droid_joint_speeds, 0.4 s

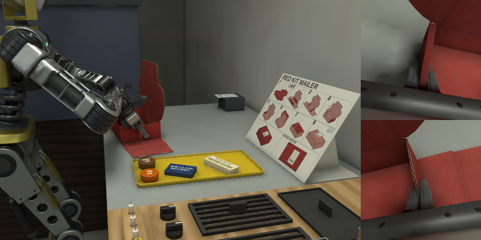R joints 46 24 -79 106 17 -83 76, 445 -38 25, 56 4 -83, 6 -100 0, 2. L joints 35 51 -66 119 21 -74 70, 434 207 28, 54 4 -84, 6 -100 -1, 9. Torso joints 418. Base. Camera 178 -1295 465, 30 91 -28, 95 -32 -1

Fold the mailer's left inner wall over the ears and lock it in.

[0.00, 0.00, 0.00, 0.00, 0.01, 0.00, 0.00, 1.00, -0.06, 0.00, -0.02, -0.02, -0.17, 0.07, 0.07, 0.93, -0.003, 0.000, 0.000, 0.000]
